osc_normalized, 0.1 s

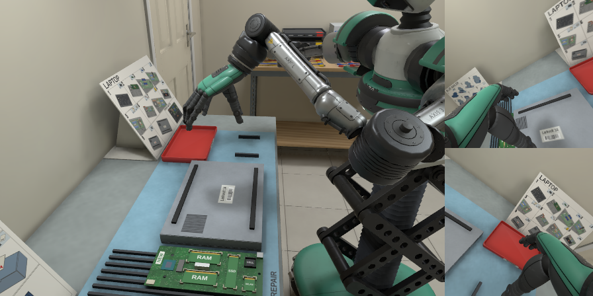R 510 -192 955, -2 6 -100, 97 -25 -3, 96, tips 15 -12 123, 21 106 124, 4 106 125, -13 107 122, -28 104 102. L 556 88 1043, 0 0 -100, -100 0 0, 96, tips 15 12 123, 21 -106 124, 4 -106 125, -13 -107 122, -28 -104 102. Base. Camera 606 769 1330, -9 -88 -47, -99 11 -2

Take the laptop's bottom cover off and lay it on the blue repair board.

[0.014, 0.031, 0.010, -0.017, -0.015, -0.001, -1.00, 0.000, 0.000, 0.000, 0.000, 0.000, 0.000, 0.000, 0.000, 0.000, 0.000, 0.000, 0.000, 0.000, 0.000, 0.000, 0.000, 0.000, 0.000, 0.000, 0.000, 0.000, -1.00, 0.000, 0.000, 0.000, 0.000, 0.000, 0.000, 0.000, 0.000, 0.000, 0.000, 0.000, 0.000, 0.000, 0.000, 0.000, 0.000, 0.000, 0.000]
